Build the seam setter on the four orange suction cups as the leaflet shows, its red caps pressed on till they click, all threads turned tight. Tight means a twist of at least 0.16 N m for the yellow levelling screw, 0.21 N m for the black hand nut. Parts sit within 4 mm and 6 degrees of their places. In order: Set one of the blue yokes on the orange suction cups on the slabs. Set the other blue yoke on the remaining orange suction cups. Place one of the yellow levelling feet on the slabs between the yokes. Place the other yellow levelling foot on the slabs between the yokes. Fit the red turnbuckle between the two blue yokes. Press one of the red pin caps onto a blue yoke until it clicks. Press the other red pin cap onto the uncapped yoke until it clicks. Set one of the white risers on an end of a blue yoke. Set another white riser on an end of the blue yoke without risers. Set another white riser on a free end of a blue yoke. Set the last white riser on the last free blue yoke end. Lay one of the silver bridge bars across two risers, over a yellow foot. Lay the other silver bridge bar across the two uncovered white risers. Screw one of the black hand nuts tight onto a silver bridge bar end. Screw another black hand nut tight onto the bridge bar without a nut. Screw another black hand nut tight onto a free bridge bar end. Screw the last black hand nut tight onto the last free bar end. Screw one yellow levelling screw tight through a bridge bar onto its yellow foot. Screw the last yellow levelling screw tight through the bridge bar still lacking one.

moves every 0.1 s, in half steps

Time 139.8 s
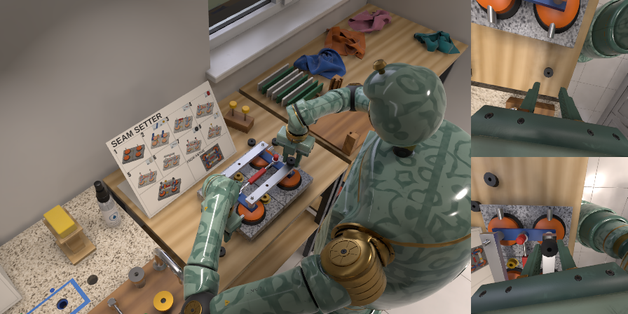C550 R550747450499600500587500451031e603713494 L494750385500600501572501431038e487703312

R500498502502504502500
R500498502502526502500
R500498502500552500500e498492504
R500498500500580500500
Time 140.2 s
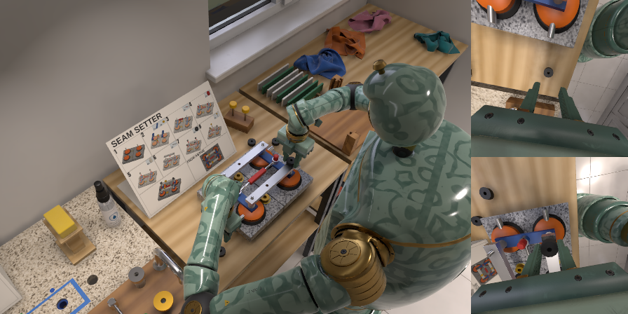C550 R550747450499600500571501429031e603712494 L494750385500600501572501431038e487703312

R500498500500600500500
R500500500500608500500
R500500500500610500500e497480510
R500500500500608500500
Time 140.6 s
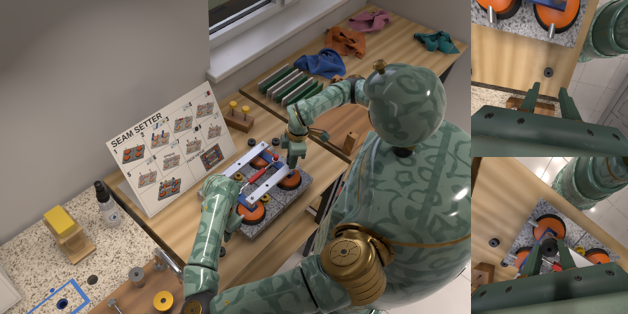C550 R549747450499600500497500400031e603708497 L494750385499600501572501431038e487703312

R500500500500608500500
R500500500500610500500e497482508
R500500500500610498500
R500500500500610498500
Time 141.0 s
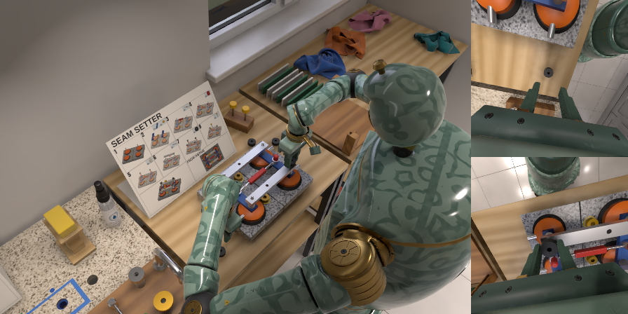C550 R550747450499600501425500434031e602703499 L494750385499600501572501431038e487703312

R500500500500610500500e497484506
R500500500500608500500
R500498500500608500500
R500498498500610500500
